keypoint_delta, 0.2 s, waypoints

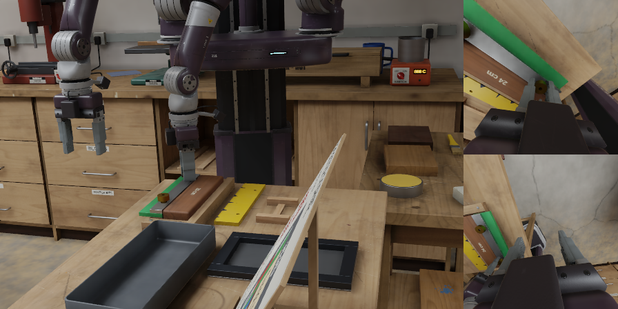R -344 328 1218, 0 100 1, -96 0 28, 70. L -124 424 1293, 0 100 0, -22 0 97, 25. Base. Camera 478, -1 28 96, 100 5 0

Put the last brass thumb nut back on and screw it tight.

R500500500 L500500500518500492481500510 B500500500
